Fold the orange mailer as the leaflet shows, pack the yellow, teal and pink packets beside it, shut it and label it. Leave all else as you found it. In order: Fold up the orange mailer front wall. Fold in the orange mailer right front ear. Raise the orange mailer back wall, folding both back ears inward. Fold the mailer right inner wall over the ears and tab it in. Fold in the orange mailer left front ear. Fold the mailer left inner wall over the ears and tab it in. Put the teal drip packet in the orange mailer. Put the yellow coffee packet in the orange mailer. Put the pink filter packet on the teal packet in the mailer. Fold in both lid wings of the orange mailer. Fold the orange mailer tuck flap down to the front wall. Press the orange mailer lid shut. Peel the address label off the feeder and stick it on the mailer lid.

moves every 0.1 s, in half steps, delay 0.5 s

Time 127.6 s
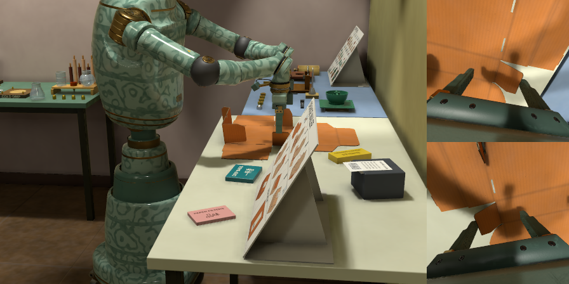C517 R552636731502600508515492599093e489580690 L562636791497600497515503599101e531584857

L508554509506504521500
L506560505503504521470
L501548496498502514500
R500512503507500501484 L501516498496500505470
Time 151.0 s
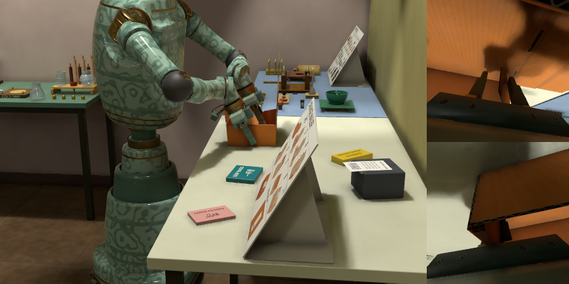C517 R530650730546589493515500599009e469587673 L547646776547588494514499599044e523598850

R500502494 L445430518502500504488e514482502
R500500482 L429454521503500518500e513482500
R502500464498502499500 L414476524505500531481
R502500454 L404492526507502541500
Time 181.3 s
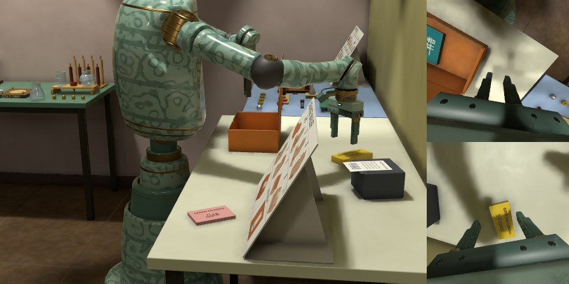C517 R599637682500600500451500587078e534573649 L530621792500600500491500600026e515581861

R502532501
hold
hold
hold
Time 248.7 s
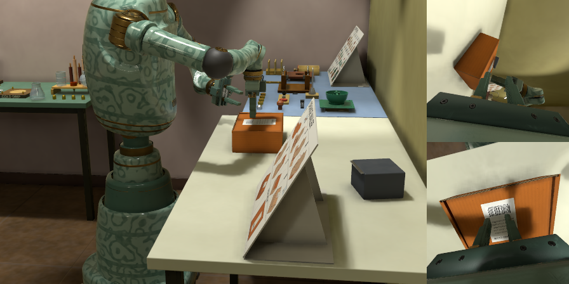C517 R528630741500600500513500599030e498572676 L523622788565513425517402497033e470585893

hold
R497472495500500503504 L506460524
R496432486500500503520 L508428543
R493412465 L504444532
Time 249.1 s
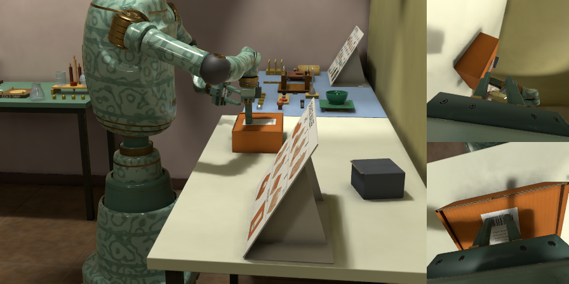C517 R526634741501600500513500599030e497575676 L523622788565513425517401497033e470585893

R487422441500500500520
R486430427
R487436429
R491458455 L499500502
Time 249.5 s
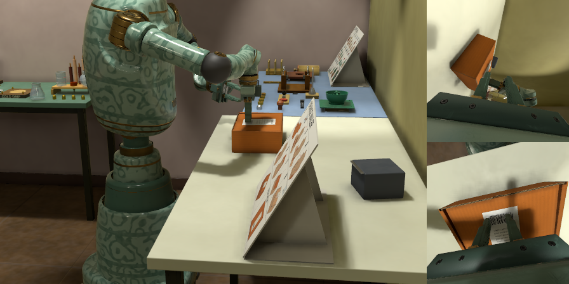C517 R526625739500600500513500599050e498570674 L524613794565514425517402497033e470577897

R496484483
hold
hold
hold
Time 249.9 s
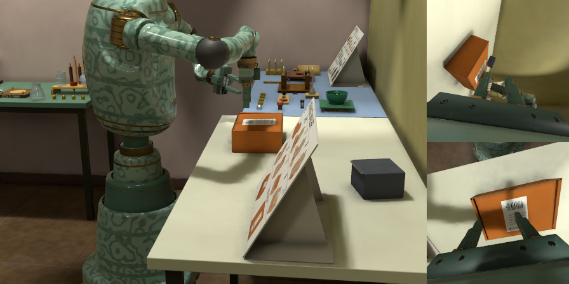C517 R523611725501600500514500599070e493559661 L524612794565513425517402497033e470574898

hold
hold
hold
hold
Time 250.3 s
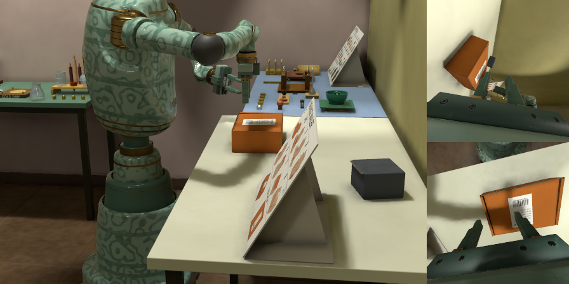C517 R523611724500600500513500599070e492557660 L524612794565513425517402497033e470574898

hold
hold
hold
hold
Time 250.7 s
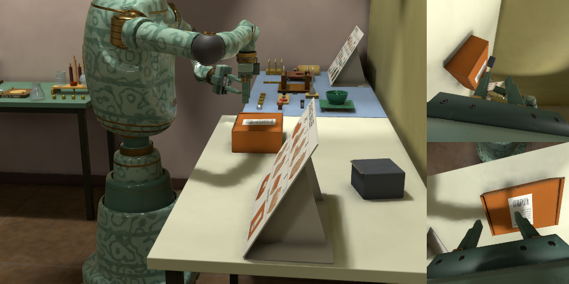C517 R523611724500600500513500599070e492557660 L524612794565513425517402497033e470574898

hold
hold
hold
hold
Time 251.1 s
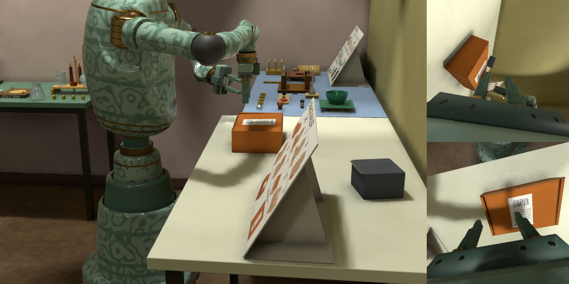C517 R523611724500600500513500599070e492557660 L524612794565513425517402497033e470574898

done
